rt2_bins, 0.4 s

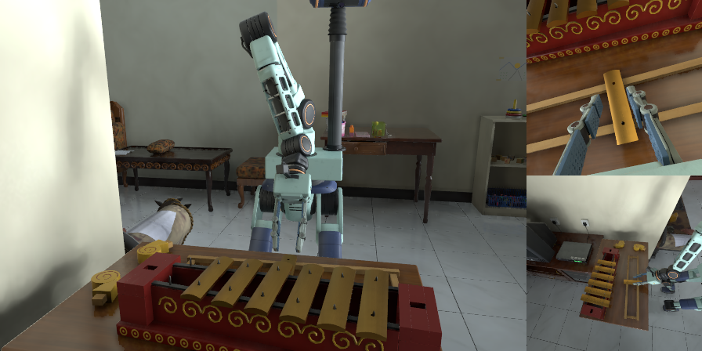R 543 30 803, 67 -1 -74, -1 -100 0, 44. Base. Camera 1478 143 1202, -96 -18 -23, -18 98 -1

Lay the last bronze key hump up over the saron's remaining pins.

0 133 127 103 128 128 129 156 128 128 128
